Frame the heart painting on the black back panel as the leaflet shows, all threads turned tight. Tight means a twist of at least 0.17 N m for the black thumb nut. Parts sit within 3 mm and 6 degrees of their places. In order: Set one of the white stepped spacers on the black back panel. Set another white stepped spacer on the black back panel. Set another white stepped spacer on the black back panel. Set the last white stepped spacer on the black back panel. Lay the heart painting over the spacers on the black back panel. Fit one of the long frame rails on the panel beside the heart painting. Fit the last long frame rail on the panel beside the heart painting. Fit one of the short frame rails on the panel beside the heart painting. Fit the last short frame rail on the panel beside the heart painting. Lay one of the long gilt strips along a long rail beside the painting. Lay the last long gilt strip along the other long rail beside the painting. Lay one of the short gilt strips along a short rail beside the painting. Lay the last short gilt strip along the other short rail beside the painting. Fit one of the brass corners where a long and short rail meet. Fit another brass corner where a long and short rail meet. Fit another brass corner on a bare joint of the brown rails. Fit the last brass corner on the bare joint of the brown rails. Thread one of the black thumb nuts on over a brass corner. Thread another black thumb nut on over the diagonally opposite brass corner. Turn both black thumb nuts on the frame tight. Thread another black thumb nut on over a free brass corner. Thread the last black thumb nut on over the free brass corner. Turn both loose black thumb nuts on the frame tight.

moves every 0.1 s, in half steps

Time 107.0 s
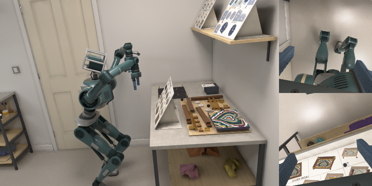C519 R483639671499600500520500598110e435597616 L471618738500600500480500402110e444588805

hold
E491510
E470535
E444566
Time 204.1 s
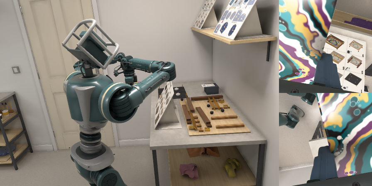C519 R479620576500600500505500600000e530574522 L482620639535594499505500600000e388580638

B502507500
B503508500
B503509501
B504509501
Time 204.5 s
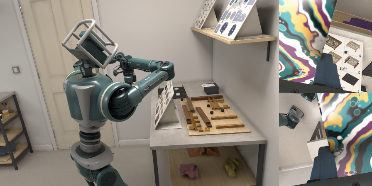C519 R477620579500600500505500600000e529574525 L481620643535594499505500600000e387580641

B504510500
B503510500
B503510500
B503509501
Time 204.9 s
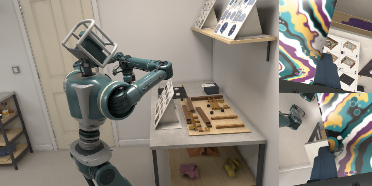C519 R476620583500600500505500600000e527574530 L479620647535594499505500600000e385580645

B503508501
B503508500
B503507500
B502506500
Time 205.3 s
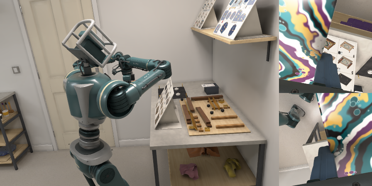C519 R475620587500600500504500600000e526574533 L478620650535594499505500600000e384580649

B501504500
hold
B500501500
B501501500
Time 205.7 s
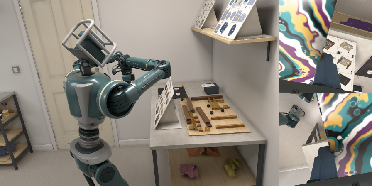C519 R474620587500600500504500600000e526574534 L478620651535594499505500600000e383580650

B501502500
B502504500
B502506501
B502507501
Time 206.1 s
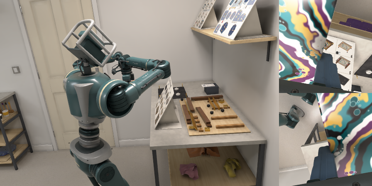C519 R474620589500600500504500600000e525574536 L477620653535594499504500600000e383580651

B502508500
B503509500
B504509500
B504509501
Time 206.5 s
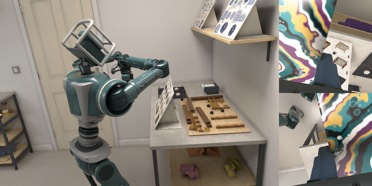C519 R472620593500600500504500600000e524574540 L475620657535594499504500600000e381580655

B504510500
B503510500
B503509500
B503508501
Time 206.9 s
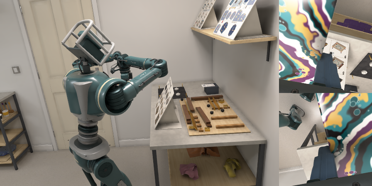C519 R471620597500600500504500600000e523574544 L474620661535594499504500600000e380580659

B503508501
B502507500
B502505500
B501503500
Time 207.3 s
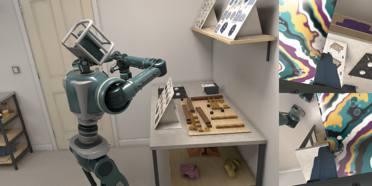C519 R470620600500600500504500600000e522574547 L473620664535594499504500600000e379580662

B501502500
hold
B500501500
B501503500
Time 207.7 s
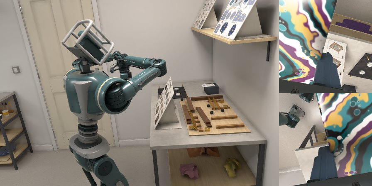C519 R470620600500600500504500600000e521574547 L473620664535594499504500600000e378580662

B502505500
B502506500
B502507501
B503508501
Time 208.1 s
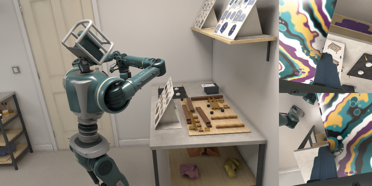C519 R469620603500600500504500600000e521574550 L471620667535594499504499600000e377580665

B503509500
B503509500
B503509500
B504510501
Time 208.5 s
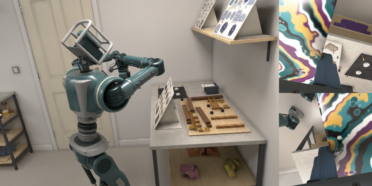C519 R467620607500600500504500600000e519574554 L470620671535594499504500600000e376580668

B504510500
B503509500
B503508500
B503508501
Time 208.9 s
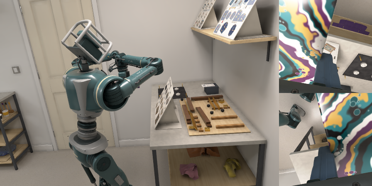C519 R466620611500600500504500600000e518574558 L469620675535594499504499600000e375580672

B502507501
B502505500
B501504500
hold
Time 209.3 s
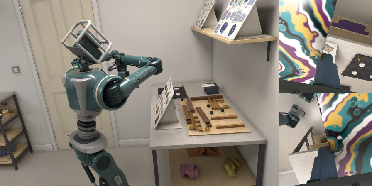C519 R465620613500600500504500600000e517574560 L468620677535594499504500600000e374580675

B500501500
B501502500
B502504500
hold
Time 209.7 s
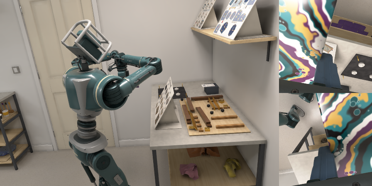C519 R465620614500600500504500600000e517574561 L467620678535594499504500600000e373580676

hold
B501501500
B503502500
B505503500
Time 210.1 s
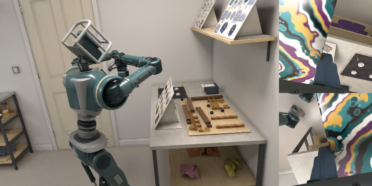C519 R465620615500600500504500600000e517574562 L467620679535594499504499600000e373580677

B506504500
B507505500
B507505501
B508505501
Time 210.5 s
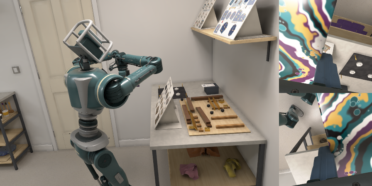C519 R466620619500600500504500600000e518574566 L468620682535594499504500600000e374580680

B509505500
B509506500
B508506500
B508506500
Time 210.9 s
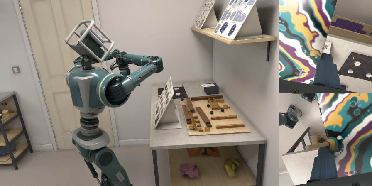C519 R467620623500600500504500600000e519574570 L470620687535594499504500600000e375580684

B508505500
B507505501
B506504501
B505503500
